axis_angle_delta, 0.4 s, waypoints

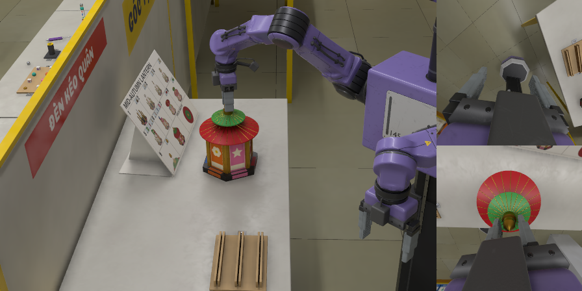R 220 -615 234, 0 0 -100, -57 -82 0, 38. L 528 181 327, 0 0 -100, 0 -100 0, 94. Base. Camera 1454 718 1239, -56 -63 -54, -73 69 -5

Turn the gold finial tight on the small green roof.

right position: 0.0 0.0 0.0; rotation: 0.00 0.00 1.00 61.9
left position: 0.0 0.0 0.0
base: 0.0 0.0 0.0
